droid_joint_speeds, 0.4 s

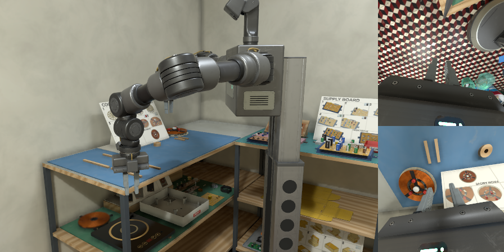R joints 114 71 -122 92 -80 7 140, 445 -578 1023, 0 -1 -100, 50 86 0, 40. L joints 89 51 -110 97 -69 -3 -115, 499 400 913, 0 0 -100, -94 -35 0, 20. Torso joints 813. Base. Camera 305 1314 1312, 1 -98 -20, -100 0 -1

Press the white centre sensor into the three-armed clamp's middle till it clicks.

[0.20, -0.08, -0.16, 0.16, 0.01, 0.07, 0.21, 0.64, 0.00, 0.00, 0.00, 0.00, 0.00, 0.00, 0.00, 0.82, 0.001, 0.000, 0.000, 0.000]
